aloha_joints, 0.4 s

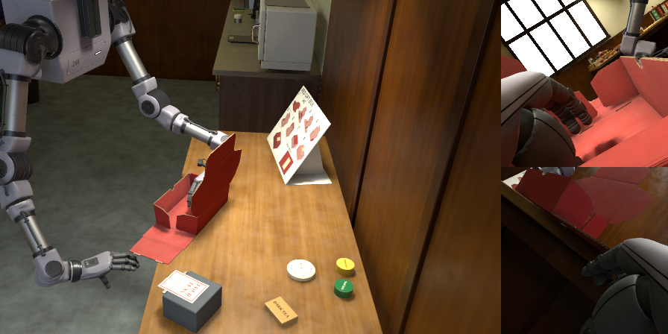R joints -4 25 43 131 -67 -134, 322 -293 707, 46 45 -77, 55 53 64, 96, tips 15 -12 123, 26 105 125, 5 106 126, -16 106 122, -40 102 103. L joints 24 -4 51 67 -87 -102, 452 8 813, -7 -55 -83, 3 83 -55, 48, tips 16 -17 124, 24 -81 125, 5 -80 126, -14 -81 121, -35 -81 109. Torso joints 561. Base. Camera 1014 -1306 1763, -24 84 -49, 95 30 5
[0.418, -0.078, 0.893, 1.164, -1.516, -1.782, 0.50, 0.016, -0.017, 0.124, 0.024, -0.081, 0.125, 0.005, -0.080, 0.126, -0.014, -0.081, 0.121, -0.035, -0.081, 0.109, -0.069, 0.434, 0.751, 2.293, -1.161, -2.332, 1.00, 0.015, -0.012, 0.123, 0.026, 0.105, 0.125, 0.005, 0.106, 0.126, -0.016, 0.106, 0.122, -0.040, 0.102, 0.103, 0.561, 0.000, 0.000, 0.000]

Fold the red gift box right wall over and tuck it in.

[0.457, -0.067, 0.788, 1.213, -1.528, -1.837, 0.66, 0.012, -0.002, 0.124, 0.024, -0.081, 0.125, 0.005, -0.080, 0.126, -0.014, -0.080, 0.121, -0.035, -0.080, 0.109, -0.049, 0.421, 0.728, 2.279, -1.161, -2.337, 1.00, 0.015, -0.013, 0.123, 0.026, 0.105, 0.125, 0.005, 0.106, 0.126, -0.016, 0.106, 0.122, -0.039, 0.102, 0.103, 0.560, 0.000, 0.000, 0.000]
